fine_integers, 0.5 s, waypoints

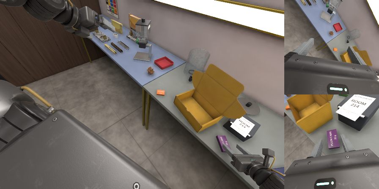R 502 -230 62, 70 42 -58, 52 -85 0, 57. L 460 467 459, 77 4 -64, 32 -89 33, 110. Base. Camera 116 42 663, 55 35 -76, 54 -84 0
50168,-23022,6223,-24927,-6981,-12938,5669,45981,46684,45854,26196,6633,12528,11000,0,0,0

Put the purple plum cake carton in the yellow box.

52721,-21398,1771,-25010,-6874,-12927,5669,45953,46732,45821,26196,6635,12532,11000,3,0,3
